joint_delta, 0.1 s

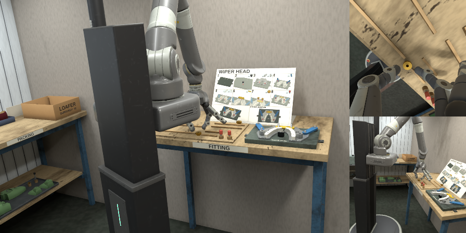R joints -41 35 -9 128 12 21 32, 406 217 54, 0 0 -100, 94 -35 0, 36, tips 0 -31 176, 30 125 157, 0 28 178, -30 122 160. Torso joints 852. Base. Camera -561 -864 523, 59 76 -27, 77 -63 -9

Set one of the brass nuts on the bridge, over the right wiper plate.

R507516507496508485500501t500501500i500501500m500500500r500504496 B500500500
